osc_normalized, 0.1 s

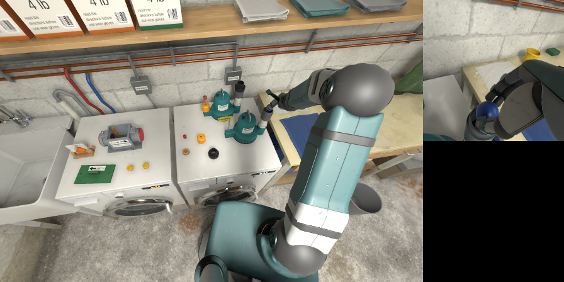R 688 50 237, 21 38 -90, 88 -48 0, 28, tips 15 25 124, 21 67 125, 4 69 126. Base. Head 15 58. Camera 7 191 879, 51 14 -85, 26 -97 0

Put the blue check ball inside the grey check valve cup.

[0.003, 0.004, -0.008, 0.000, 0.000, 0.000, 0.74, 0.000, 0.000, 0.000, 0.000, 0.000, 0.000, 0.000, 0.000, 0.000, 0.000, 0.000, 0.000, 0.000, 0.000]
